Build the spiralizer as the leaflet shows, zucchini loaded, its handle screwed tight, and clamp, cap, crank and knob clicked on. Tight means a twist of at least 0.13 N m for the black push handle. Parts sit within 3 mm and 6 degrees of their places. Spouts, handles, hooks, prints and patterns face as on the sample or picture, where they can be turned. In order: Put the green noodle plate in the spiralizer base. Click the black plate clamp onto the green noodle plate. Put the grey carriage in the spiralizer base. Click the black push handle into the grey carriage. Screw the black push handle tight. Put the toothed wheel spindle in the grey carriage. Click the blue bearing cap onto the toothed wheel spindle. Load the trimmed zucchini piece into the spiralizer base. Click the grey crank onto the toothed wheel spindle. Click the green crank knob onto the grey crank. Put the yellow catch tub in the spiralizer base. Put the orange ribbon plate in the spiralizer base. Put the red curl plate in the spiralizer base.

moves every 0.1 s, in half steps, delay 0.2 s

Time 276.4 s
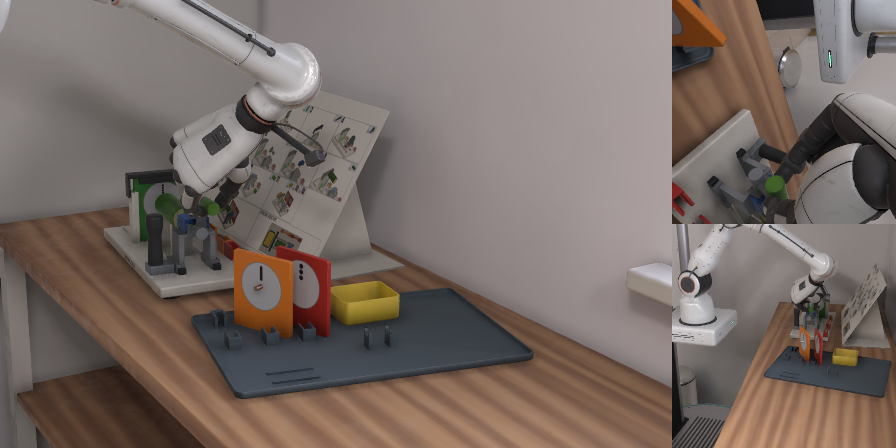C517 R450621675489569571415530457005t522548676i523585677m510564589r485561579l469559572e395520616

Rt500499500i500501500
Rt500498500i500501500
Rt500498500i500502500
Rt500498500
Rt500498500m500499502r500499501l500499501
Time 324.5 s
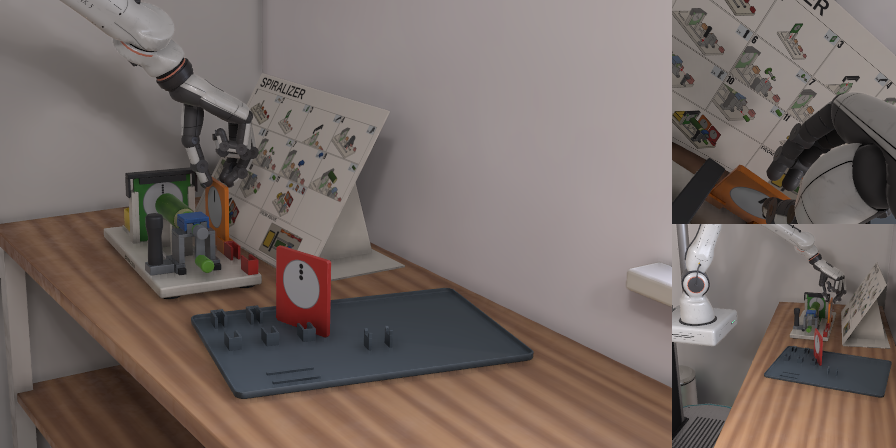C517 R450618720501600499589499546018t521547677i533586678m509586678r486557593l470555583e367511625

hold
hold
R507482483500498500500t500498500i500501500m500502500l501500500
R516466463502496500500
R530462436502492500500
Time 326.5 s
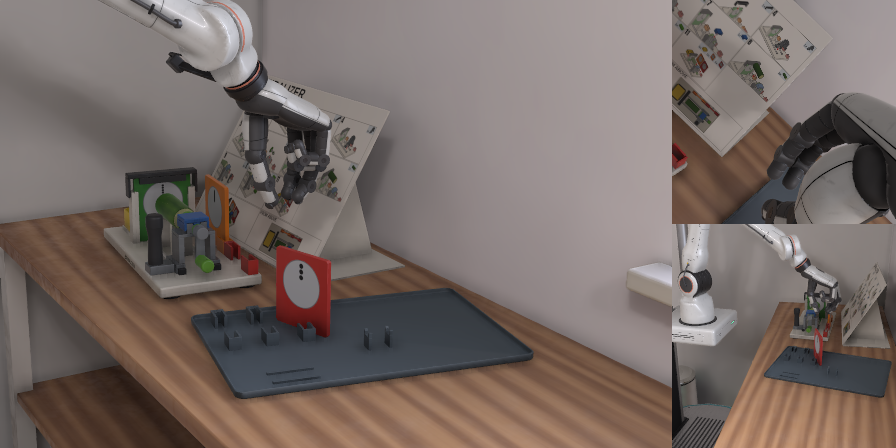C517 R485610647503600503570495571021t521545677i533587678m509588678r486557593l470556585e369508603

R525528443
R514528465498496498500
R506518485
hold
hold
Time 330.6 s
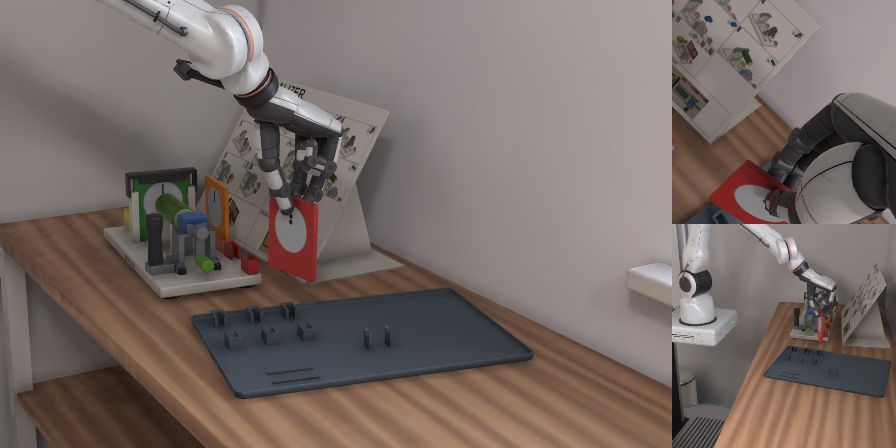C517 R484608649505600503572494569002t521555676i533579678m509577678r486560580l469560572e366507604

R457492580502514500500
R460494576504514499500
R463500567502512500500
R464500565502510500500
R468504560502510500500
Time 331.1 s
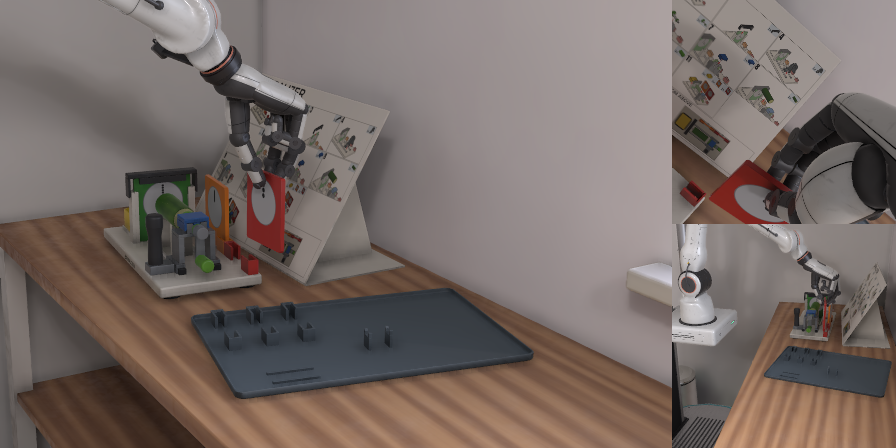C517 R473606672506600503581493558002t521555676i533579678m509577678r486560579l469560572e359506605

R469508558502510500500
R469516556502510500500
R471520554502508500500
R478526540502506500500
R486528523502504500500
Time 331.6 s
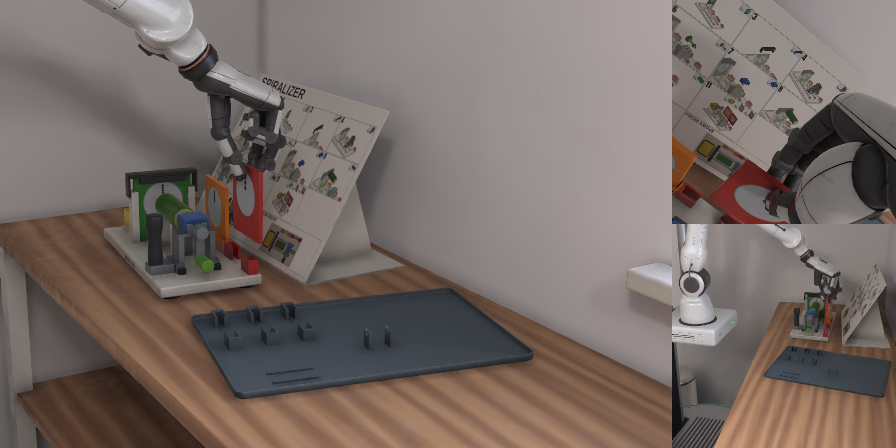C517 R465609689507600503586492551002t521555676i533579678m509577678r486560579l469560572e360506609

R491518510
hold
hold
R499498496
hold
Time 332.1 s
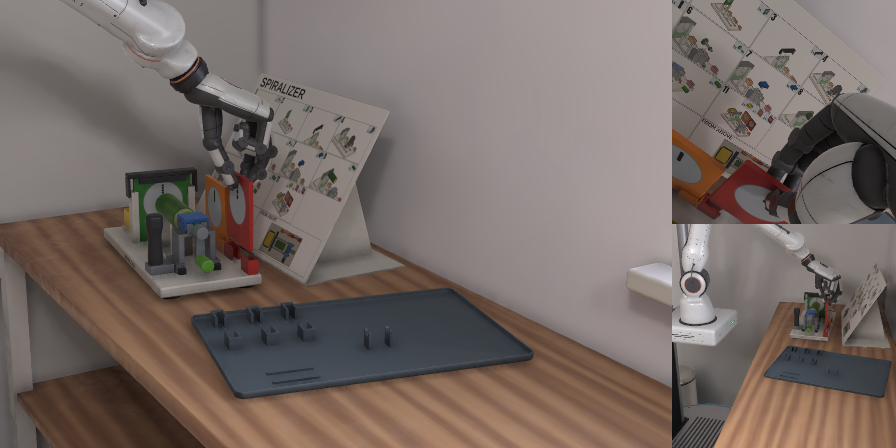C517 R462614695507600503587492549002t521555676i533579678m509577678r486560579l469560572e362507611

R500498498500502500500
R500502498
R500510498
R499514496
R499512496
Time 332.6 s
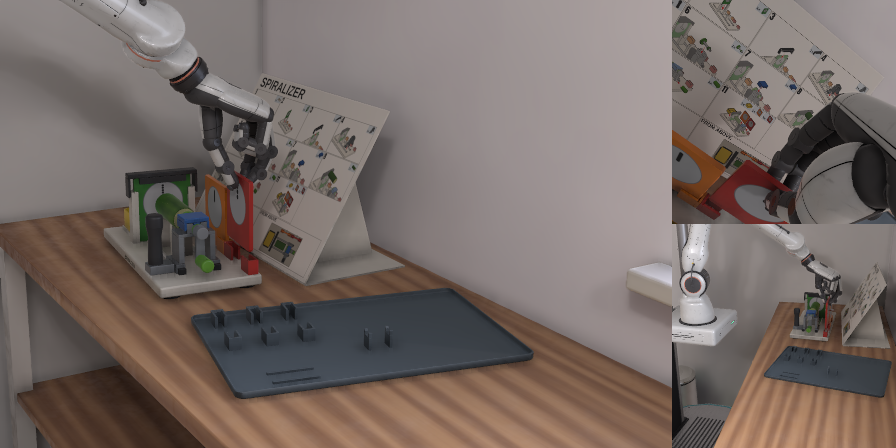C517 R462615694507600503587492548002t521555676i533579678m509577678r486560579l469560572e362507612

R500514498
R500522498t501523491i498488495r500502500
R500528498
R500528498
R500520498
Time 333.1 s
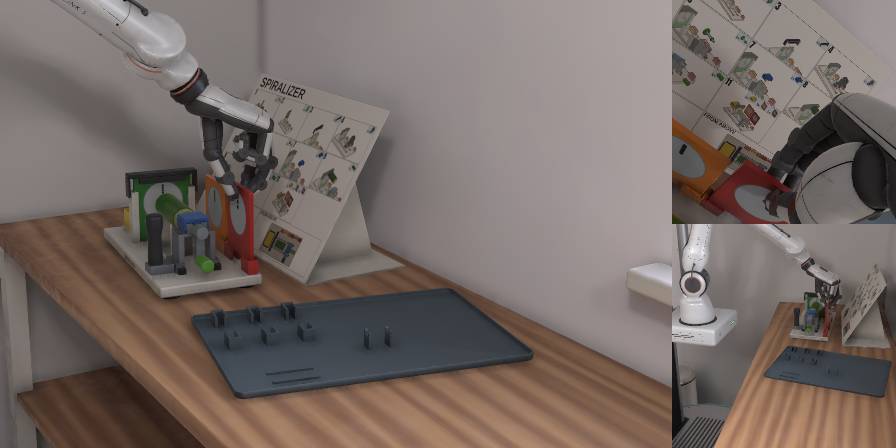C517 R462620694507600503587492548002t521555676i534578678m509577678r486561580l469560572e364508614

hold
R497500496
hold
hold
Rt500512496i499494498m500494497
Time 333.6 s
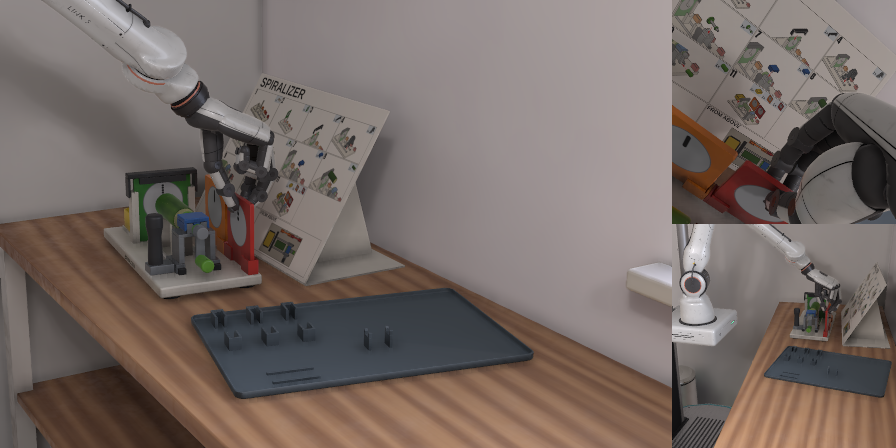C517 R462624694507600503587492548002t521555676i534578677m509577678r486562580l469560572e365508614

Rt500499500i500499500m500499500
Ri500501500m500501500
R500502498t500499500i500502500m500502500
Rt500499500i500503500m500503500
Rt500498500i500503500m500503500
Rt500495500i500505500m500506500r500497504l501497503
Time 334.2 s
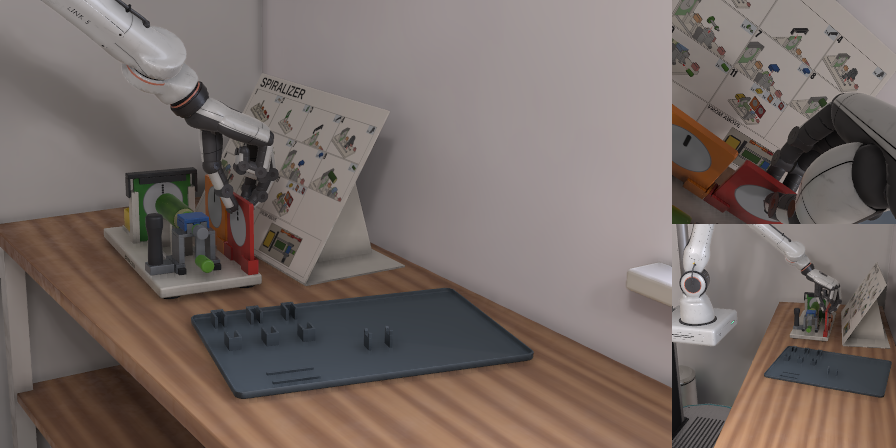C517 R462624694507600503587492548007t521552677i534581678m509580678r486562580l469560572e366508615

Rr500498504l500498504
Rr500497509l501497508
Rr500499506l501499505
R500488498
R500470498r500500503l501500502
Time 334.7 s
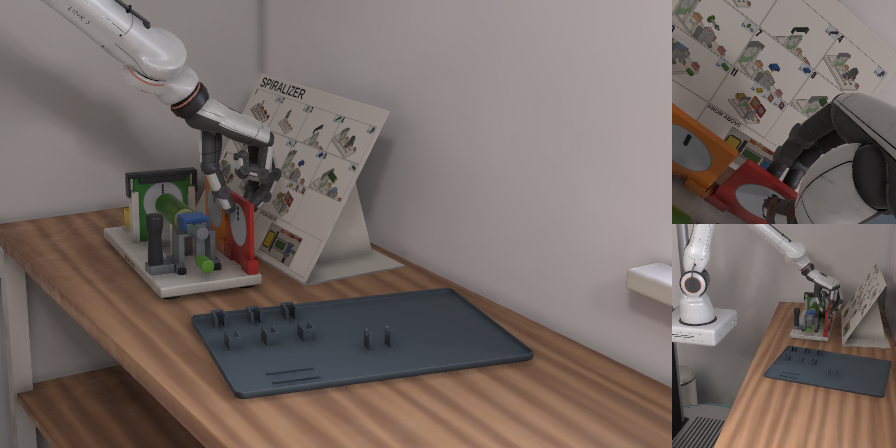C517 R462624694507600503587492548017t521547677i534586678m509586678r486558588l469556580e366508615

R498450498l500500502
R497434496r500500503l500500502
R495426495r500500503l500500502
R490422491r500499502l501500502
R484424487t500494500i500506500m500506500
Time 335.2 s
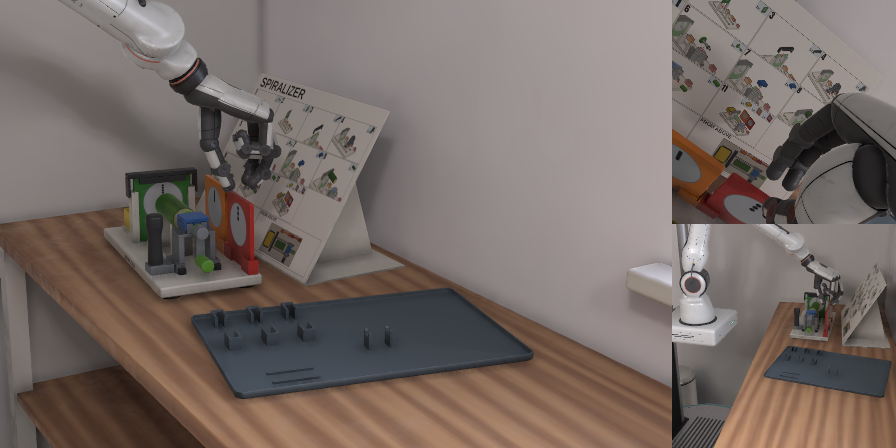C517 R462612694508600504587492548017t521547677i534586678m509586678r486558592l469556583e362507611

R476432480t500489500i500511500m500511500
R472450476
R469470475
R479488481
hold
